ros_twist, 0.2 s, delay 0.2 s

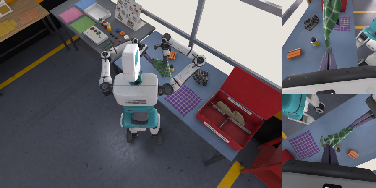R 369 -224 311, 0 0 -100, 98 18 0, 2. L 468 -99 184, -30 -59 -75, -89 46 -1, 2. Base. Camera -618 -163 1489, 48 10 -87, 5 -100 -8

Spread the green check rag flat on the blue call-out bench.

right_twist: {linear: {x: 0.020, y: -0.034, z: -0.037}, angular: {x: -0.02, y: 0.01, z: 0.52}}
right_gripper: {position: 0.000}
left_twist: {linear: {x: 0.078, y: -0.002, z: 0.136}, angular: {x: 0.44, y: -0.25, z: 0.00}}
left_gripper: {position: 0.000}
cmd_vel: {linear: {x: 0.000, y: 0.000}, angular: {z: 0.00}}
